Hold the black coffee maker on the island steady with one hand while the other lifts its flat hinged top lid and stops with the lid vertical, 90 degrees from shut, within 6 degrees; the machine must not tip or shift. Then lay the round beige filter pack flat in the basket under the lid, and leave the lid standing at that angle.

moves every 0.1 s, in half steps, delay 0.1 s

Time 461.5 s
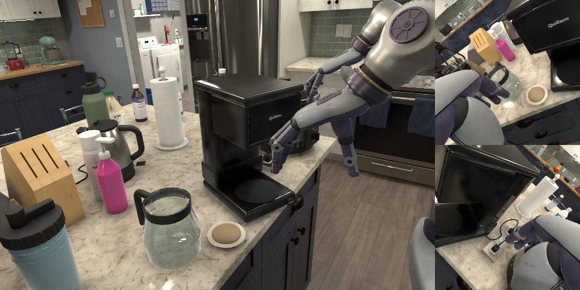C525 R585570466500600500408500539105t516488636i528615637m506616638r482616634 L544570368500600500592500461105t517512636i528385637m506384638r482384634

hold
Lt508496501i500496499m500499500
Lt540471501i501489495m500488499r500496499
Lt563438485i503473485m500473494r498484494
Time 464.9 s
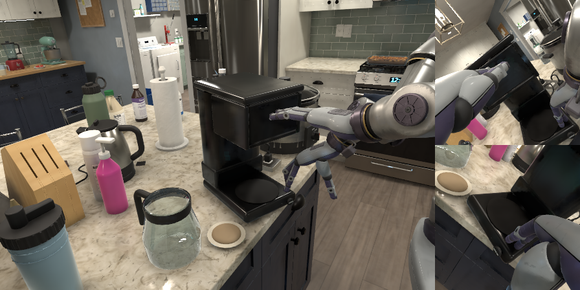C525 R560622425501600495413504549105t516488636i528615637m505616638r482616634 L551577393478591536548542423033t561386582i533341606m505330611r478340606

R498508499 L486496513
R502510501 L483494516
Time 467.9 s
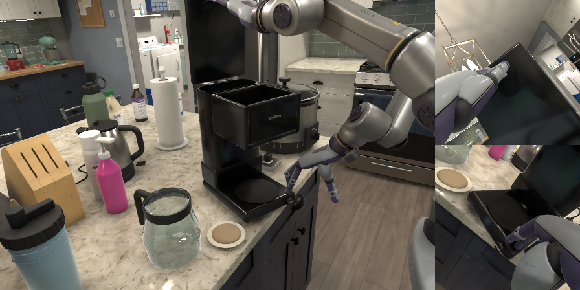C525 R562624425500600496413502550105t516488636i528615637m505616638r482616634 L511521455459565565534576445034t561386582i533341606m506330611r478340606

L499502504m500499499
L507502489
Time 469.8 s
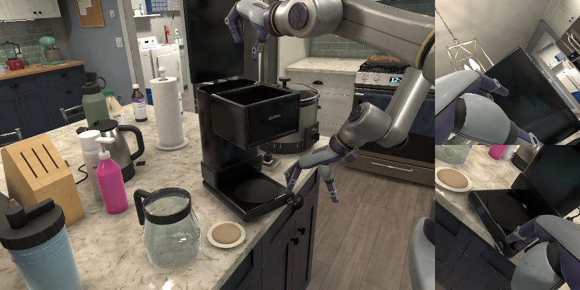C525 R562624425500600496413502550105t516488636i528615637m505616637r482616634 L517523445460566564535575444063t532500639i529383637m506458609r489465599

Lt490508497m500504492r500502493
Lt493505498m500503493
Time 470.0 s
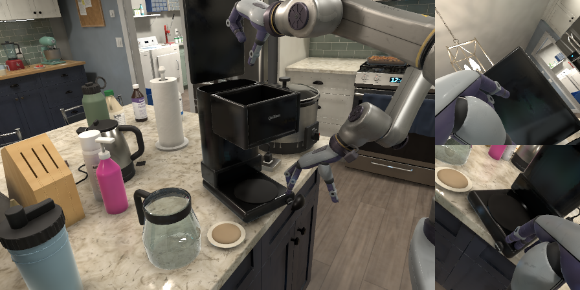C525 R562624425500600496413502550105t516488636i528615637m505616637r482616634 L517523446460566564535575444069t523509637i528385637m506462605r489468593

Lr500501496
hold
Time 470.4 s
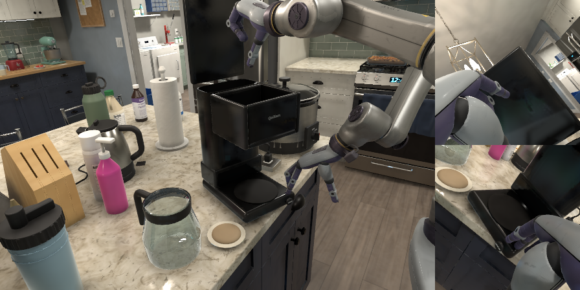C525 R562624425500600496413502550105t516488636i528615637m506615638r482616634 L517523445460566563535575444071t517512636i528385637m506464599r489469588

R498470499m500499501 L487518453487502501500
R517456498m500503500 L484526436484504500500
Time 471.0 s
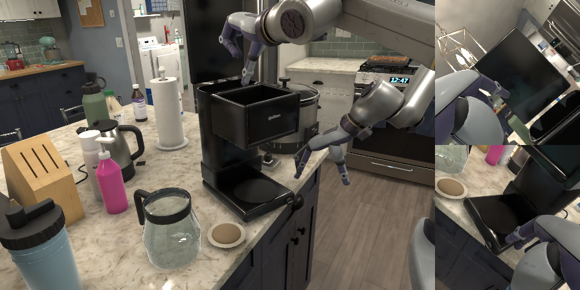C525 R570610427501600495413503549105t516488636i528615637m505615638r482616634 L511532423463577551532563429071t517512636i528385637m505464599r489469588

R543442565502494499500 L475542413473506499500
R539442572502494499500 L475552415473506501500
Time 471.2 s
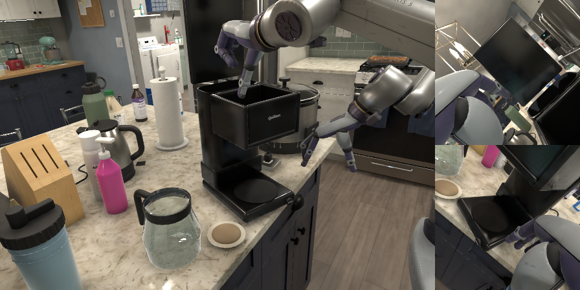C525 R575603433500600496412502547105t516488636i528615637m505616638r482616634 L509537413464582545530556423071t517512636i528385637m505464599r489469588

R537444574502496501500 L476564426473506501500
R534450569504496501500 L481576439473506499500
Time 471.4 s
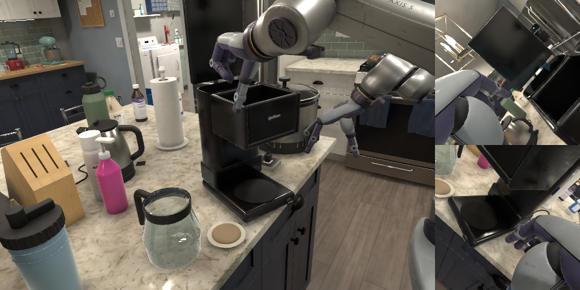C525 R579597441501600496411502545105t516488636i528615637m505616638r482616634 L506543404464586537528548417071t517512636i528385637m505464599r489469588

R531456562504496501500 L480588456473506499500
R526462552502496501500 L482596473475504500500
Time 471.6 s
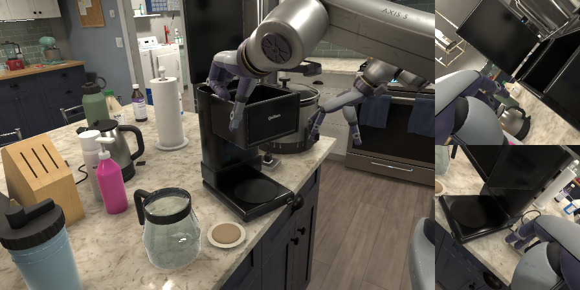C525 R583591448500600497410501544105t516488636i528615637m506616638r482616634 L504552397465589530526540412071t517512636i528385637m505464599r489469588

R520470542502496499500 L486604490477504500500
R513480528 L489604501479504501500
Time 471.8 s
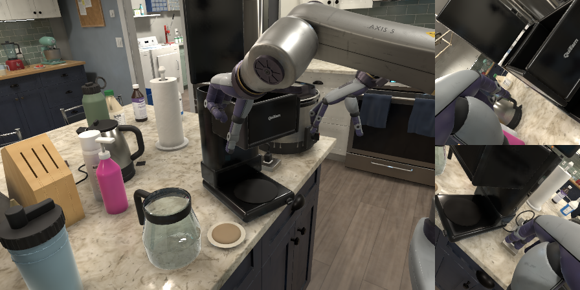C525 R586587454500600498409501542105t516488636i528615637m505616638r482616634 L502566395466592521524530408071t517512636i528385637m506464599r489469588

R508488517 L488602505481504501500
L490604508482504499500
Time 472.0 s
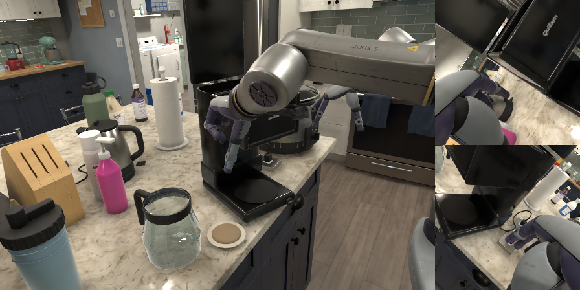C525 R587586456500600498409501542105t516488636i528615637m506616638r482616634 L501575395466593516523525406071t517512636i528385637m505464599r489469588

L490608508480504499500
L490606508479504501500
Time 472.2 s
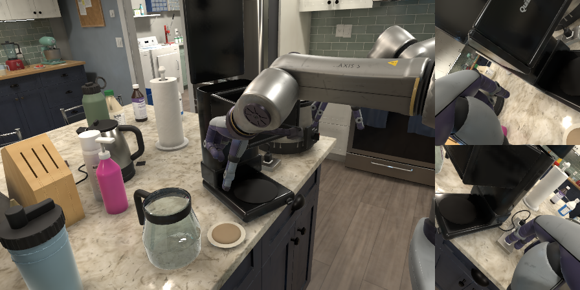C525 R587585457501600498409501542105t516488636i528615637m506616638r482616634 L500586395466594510521518404071t517512636i528385637m505464599r489469588

L492598508484504500500
L496588509487502501500
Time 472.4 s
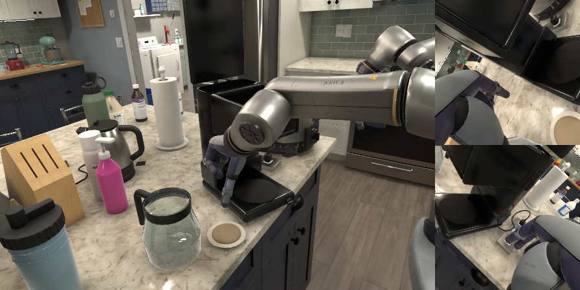C525 R587585457501600499409501542105t516488636i528615637m506616638r482616634 L499598396466594504520511403071t517512636i528385637m506464599r489469588

L500578508491502502500
L506568510
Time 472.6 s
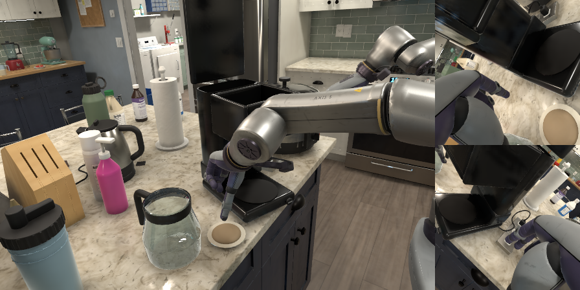C525 R587585457501600499409501542105t516488636i528615637m506616638r482616634 L498609397466594499518506402071t517512636i528385637m505464599r489469588

L507564512498500499500
L507564512
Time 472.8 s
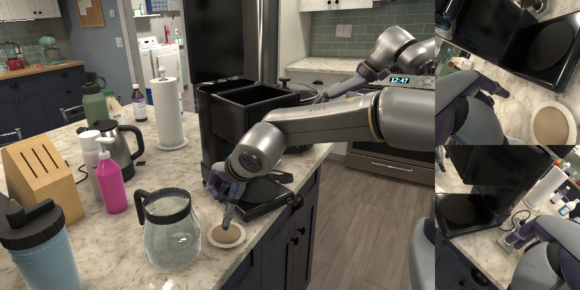C525 R587585457501600499409501542105t516488636i528615637m506616638r482616634 L499614397466594499518506402071t517512636i528385637m506464599r489469588

L508558510
L506546508
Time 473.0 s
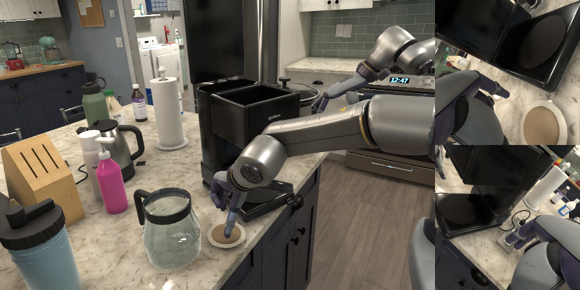C525 R587585457501600499409501542105t516488636i528615637m506616638r482616634 L500622399466594499518505402071t517512636i528385637m505464599r489469588

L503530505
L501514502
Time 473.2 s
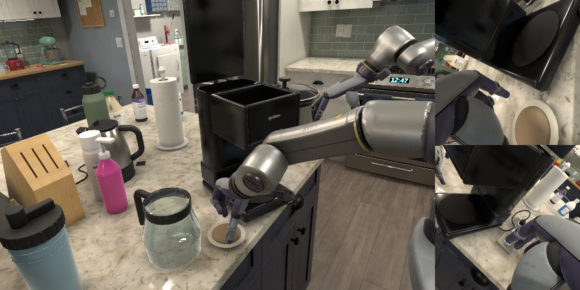C525 R587585457501600499409501542105t516488636i528615637m505616638r482616634 L500626400466594499518505402071t517512636i528385637m506464599r489469588

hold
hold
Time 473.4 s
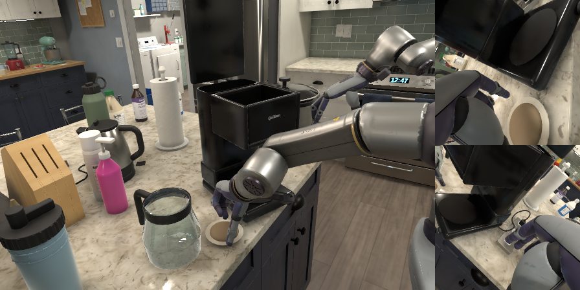C525 R587585457501600499409501542105t516488636i528615637m506616638r482616634 L501627400466594499518505402071t517512636i528385637m506464599r489469588

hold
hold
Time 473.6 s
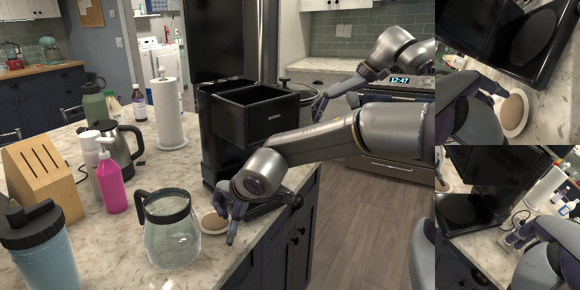C525 R587585457501600499409501542105t516488636i528615637m505616638r482616634 L501627400466594499518505402071t517512636i528385637m505464599r489469588

L493500513
L483500527500498500500
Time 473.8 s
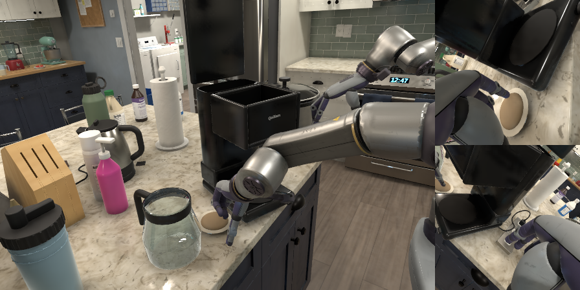C525 R587585457501600499409501542105t516488636i528615637m505616638r482616634 L500627400466594499518505402071t517512636i528385637m505464599r489469588

L478502536
L478504536500498500500t500498501i500502501
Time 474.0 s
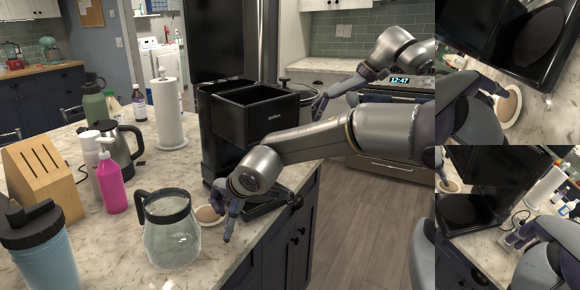C525 R587585457501600499409501542105t516488636i528615637m506616638r482616634 L498627403466594498519505402071t517512636i528385637m506464599r489469588

L483514525t500494502i500504501m500500499r500500499
L493524511t500497501i500502501m500500501r500500499
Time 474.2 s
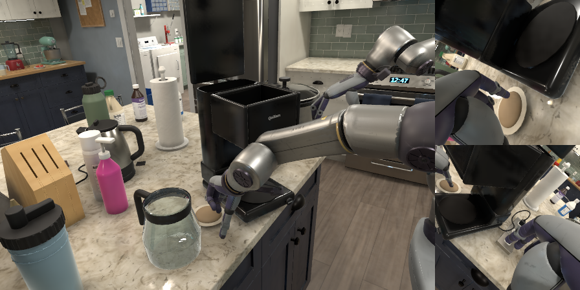C525 R587585457501600499409501542105t516488636i528615637m505616638r482616634 L496628407466594498520505402069t517511636i528387638m506464598r489469588

L497528503t500498501i500502501m500501500
L500526500t500501500i500501500m500500501r500500501
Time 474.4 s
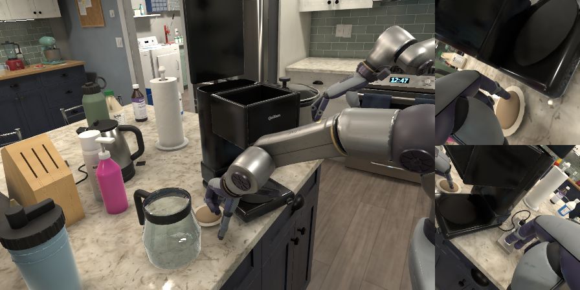C525 R587585457501600499409501542105t516488636i528615637m505616638r482616634 L495631408466594498520505402065t517508637i528388638m505464599r489469588

L502522499i500501500r500500501
Lt500497500i500504500
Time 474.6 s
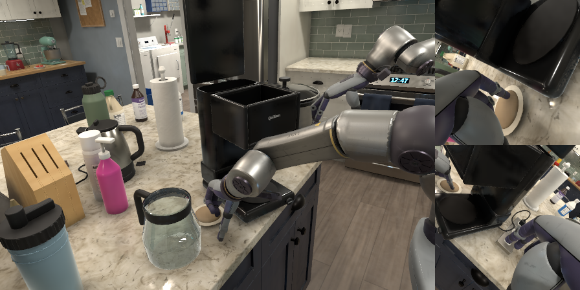C525 R587585457501600499409501542105t516488636i528615637m506616638r482616634 L495631408465594500520507402066t517508637i528387638m505464599r489469588

Lt500496500
Lt500496500i500506501
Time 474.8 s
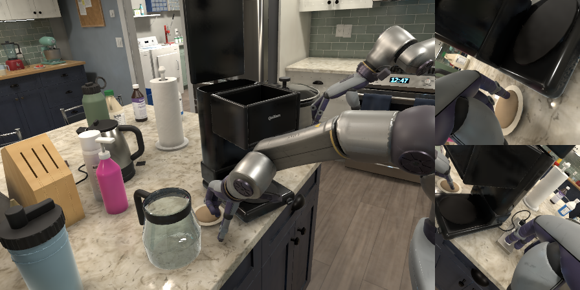C525 R587585457501600499409501542105t516488636i528615637m506616638r482616634 L495631408465594501520508402064t517506637i528387638m505464599r489469588

Lt500497500i499508501
Lt500496500i499509501
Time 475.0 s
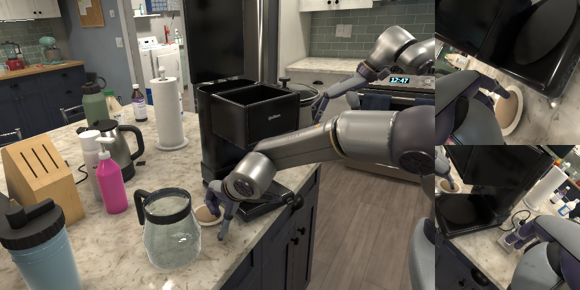C525 R587585457501600499409501542105t516488636i528615637m505616638r482616634 L495631408465594501520509402062t517504637i528387637m505464599r489469588

hold
Lt500497500i499510502
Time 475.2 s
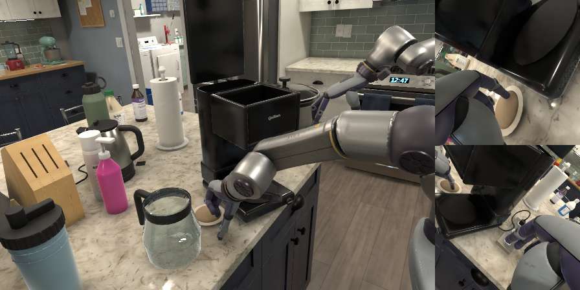C525 R587585457501600499409501542105t516488636i528615637m506616638r482616634 L495631408465594501520509402059t517501637i528388637m506464599r489469588

L501516496t500497500i499511502
Lt500497500
Lt500497500
Lt500497500i499511502
Lt500497500
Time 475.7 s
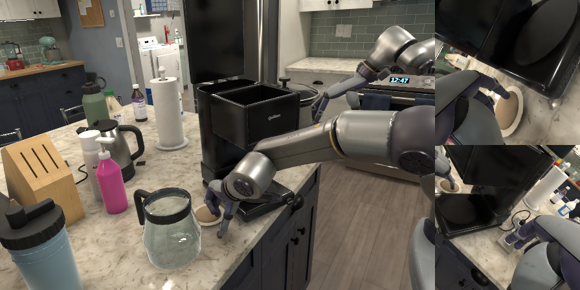C525 R587585457501600499409501542105t516488636i528615637m506616638r482616634 L495631409465594501520509402053t517496637i528389637m505464599r489469588

Lt500497500
Lt499497500i499506502
Lt499497500
Lt500497500
Li499505501
Lt500498499
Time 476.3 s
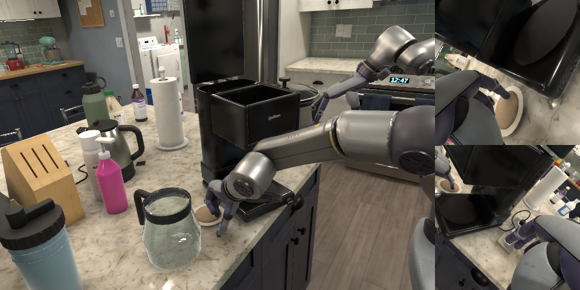C525 R587585457501600499409501542105t516488636i528615637m506616638r482616634 L495631408465594501520509402049t516491637i528388637m506464599r489469588

Lt500498499
Lt500497500
Lt500496500
Lt500496500
Lt500497500
Lt500497500
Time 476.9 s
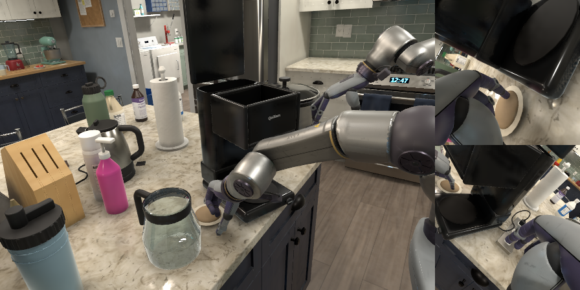C525 R587585457501600499409501542105t516488636i528615637m505616638r482616634 L495631408465594501520509402044t517486637i528388637m506464599r489469588

hold
Lt500498500
Lt500498500
hold
Lt500498500
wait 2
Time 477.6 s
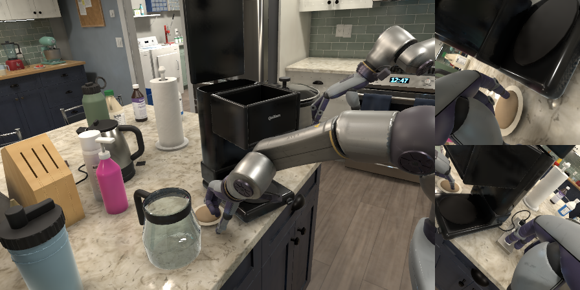C525 R587585457501600499409501542105t516488636i528615637m505616638r482616634 L495631408465594501520509402040t517482637i528387637m506464599r489469588

Lt500499500
Lt500501500i499509502m500500499r500500499
Lt500497500i499513503m500501496r500501497
Lt500493499i498518503m500502495r500502495
Lt500491499i498519503m500502495r500501495
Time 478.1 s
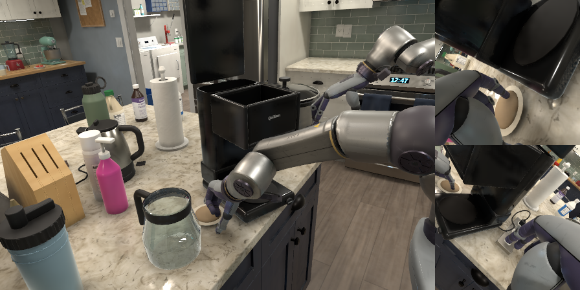C525 R587585457501600499409501542105t516488636i528615637m505616638r482616634 L495631408465594501520509402039t517482637i528388637m505464598r489469587

Li499519502m500502495r500501495
Lt500496499i498519502m500502495r500501495
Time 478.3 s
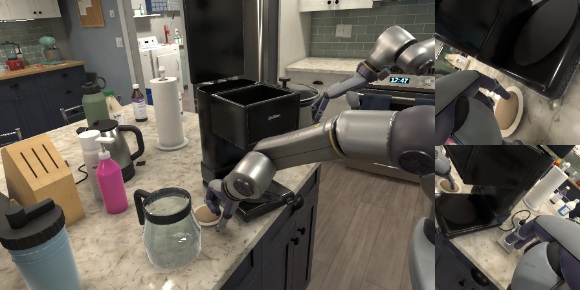C525 R587585457501600499409501542105t516488636i528615637m506616638r482616634 L495631409465594501520509402030t517475636i528390637m505466594r489471583

Lt501497500i499519502m500502495r500501495
Lt501497500i499518502m500502495r500501495
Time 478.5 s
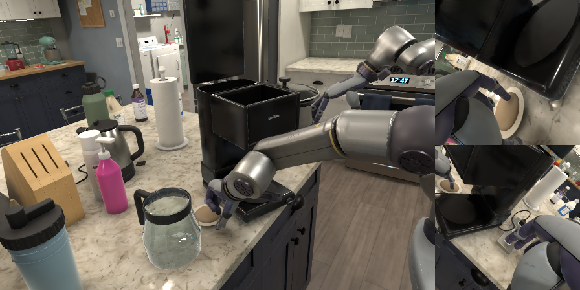C525 R587585457501600499409501542105t516488636i528615637m505616638r482616634 L495631409465594501520509402027t517473636i528392637m506467591r489471581

Lm500501495r500501495
Lt500498500i499519502m500501495r500501495
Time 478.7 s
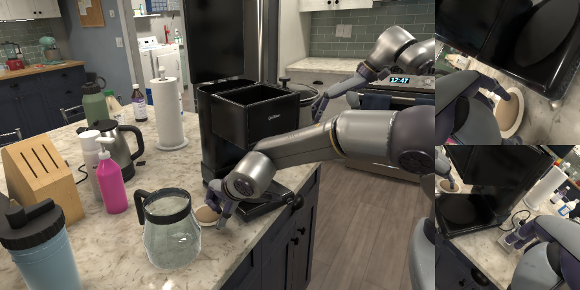C525 R587585457501600499409501542105t516488636i528615637m505616638r482616634 L495631409465594502520509402024t517471636i528392638m505468588r489472578

Lm500501495r500500495
Li499518501m500500496r500500496
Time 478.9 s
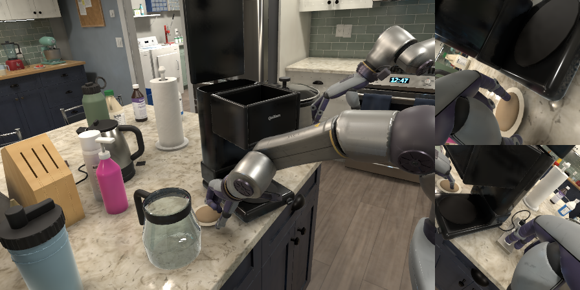C525 R587585457501600499409501542105t516488636i528615637m506616638r482616634 L495631409465594502520509402023t518470636i528393638m506468585r489473574

Lt500499500m500500496
Li499518501
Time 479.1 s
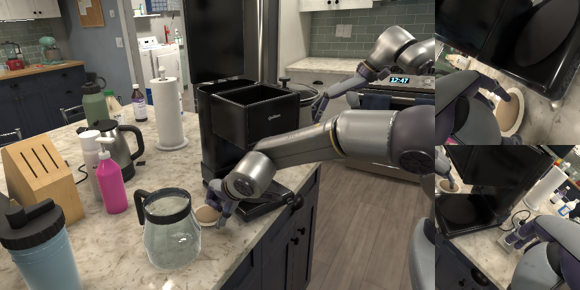C525 R587585457501600499409501542105t516488636i528615637m506616638r482616634 L495631409465594502520509402021t517469636i528394638m505469582r489472571

Lt500498499i499517500m500499498
Lt500497499
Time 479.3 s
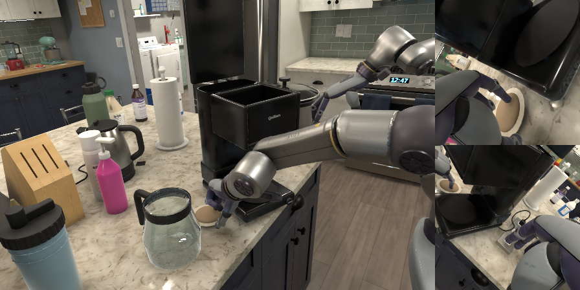C525 R587585457501600499409501542105t516488636i528615637m506616638r482616634 L495631409465594502520509403020t517469636i527397638m506469580r489473571

Li499517501
Lt500497500i499515501
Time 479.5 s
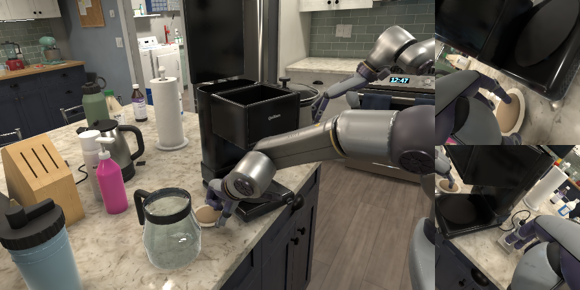C525 R587585457501600499409501542105t516488636i528615637m505616638r482616634 L495631409465594502520509403016t517467635i527402638m506468579r489473571

Lt500496500i499514500
hold
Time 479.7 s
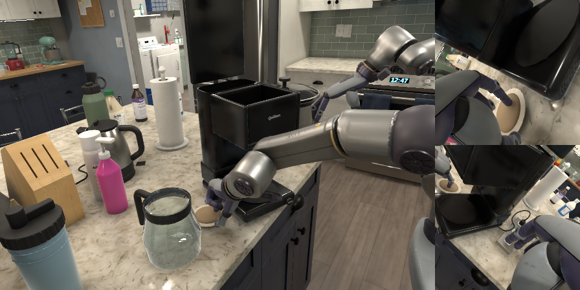C525 R587585457501600499409501542105t516488636i528615637m506616638r482616634 L495630409465594502520509403013t517466635i526405638m506468579r489473571

Lt500496499i499512499
Lt500495499i499512499
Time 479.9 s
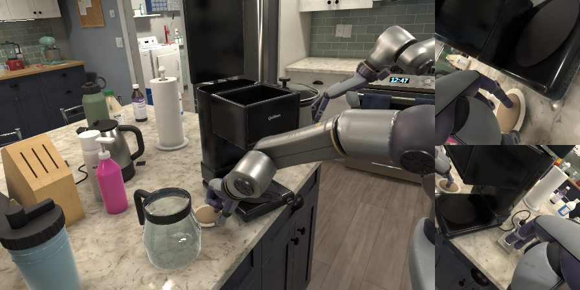C525 R587585457501600499409501542105t516488636i528615637m506616638r482616634 L495630409465594502520509402008t517464635i526409638m506468579r489473571

Li499511499
Lt500496500i499510500
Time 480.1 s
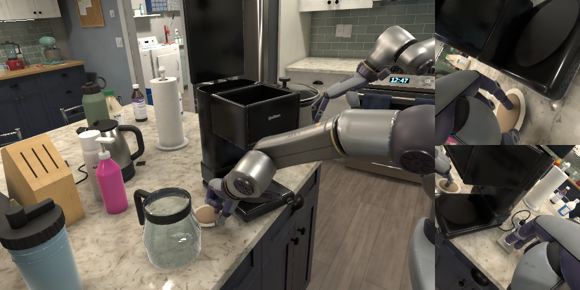C525 R587585457501600499409501542105t516488636i528615637m505616638r482616634 L495630409465594501520509402002t517460634i526415637m505468579r489473571

Lt500497500
Lt500497500i499508500
